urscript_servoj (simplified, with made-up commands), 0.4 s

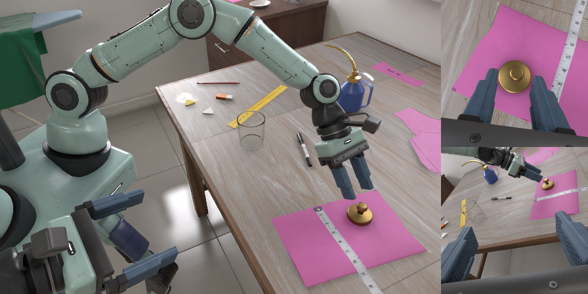R joints 4 6 -6 139 89 54 39, 309 -54 229, 41 87 -28, 83 -48 -27, 94. L joints 18 43 1 73 29 31 99, 567 282 68, 52 -34 -78, -57 -82 -2, 40. Torso joints 287. Camera 548 -238 593, -39 66 -64, 89 44 -9
right: servoj([0.0715, 0.1100, -0.0992, 2.4255, 1.5455, 0.9432, 0.6876])
right: rq_move(0)
left: servoj([0.3096, 0.7443, 0.0208, 1.2749, 0.4997, 0.5437, 1.7197])
left: rq_move(146)
set_torso([0.287])

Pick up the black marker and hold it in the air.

right: servoj([0.0711, 0.1090, -0.0989, 2.4254, 1.5454, 0.9426, 0.6883])
left: servoj([0.4572, 0.6597, 0.0025, 1.2722, 0.3654, 0.8551, 1.4745])
